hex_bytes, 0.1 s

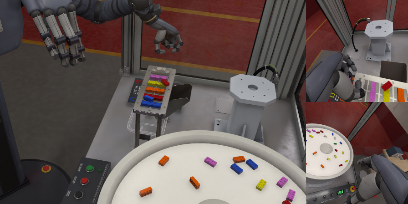R -153 339 588, 0 100 0, 68 0 -73, 96, tips 15 -12 123, 21 106 124, 4 106 125, -13 107 122, -28 104 102. L 92 667 1114, 6 94 -33, -90 -9 -43, 14, tips 17 -27 107, 17 -67 108, 6 -43 74, -10 -40 66, -21 -39 60. Base. Camera 1721, 4 62 78, 100 -6 0

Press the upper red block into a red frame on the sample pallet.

8008008008008008000008008008008008008008008008008008008008008008008B988B85D86D809799DB4800800800800800800800800800800800800800800800800800800
